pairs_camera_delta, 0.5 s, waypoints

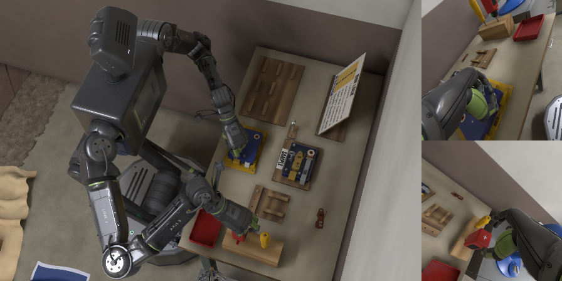R 87 245 1574, 7 47 88, 93 28 -22, 59, tips 15 10 124, 23 84 125, 6 84 125, -10 40 66, -22 39 60. L 80 42 1918, 4 55 83, -49 -72 50, 0, tips 18 -35 107, 19 -53 108, 7 -45 63, -10 -43 56, -22 -42 51. Base. Camera 1755, -7 -47 -88

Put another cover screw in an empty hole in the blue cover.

R: position x=+0 y=+0 z=+0 grip=+1 thumb thumb_x=+0 thumb_y=+0 thumb_z=+0 index index_x=+0 index_y=+0 index_z=+0 middle middle_x=+0 middle_y=+0 middle_z=+0 ring ring_x=+0 ring_y=+1 ring_z=+0 little little_x=+0 little_y=+0 little_z=+0 | L: position x=+0 y=+1 z=+2 grip=+1 thumb thumb_x=+1 thumb_y=-9 thumb_z=-5 index index_x=+2 index_y=+9 index_z=-7 ring ring_x=+0 ring_y=+0 ring_z=+0 little little_x=+0 little_y=+0 little_z=+0 | base forward=+0 left=+0 turn_left=+0.0
